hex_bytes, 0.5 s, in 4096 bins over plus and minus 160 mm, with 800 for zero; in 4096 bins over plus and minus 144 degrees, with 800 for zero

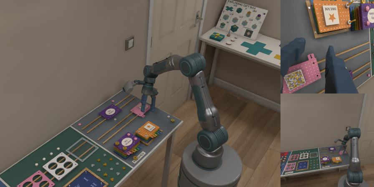R 70 1251 1458, -15 88 -44, -88 -32 -35, 53. Base. Camera 2148, 2 61 79, 100 -4 0

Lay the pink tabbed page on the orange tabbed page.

3BD6967A48E47576B049A800800800
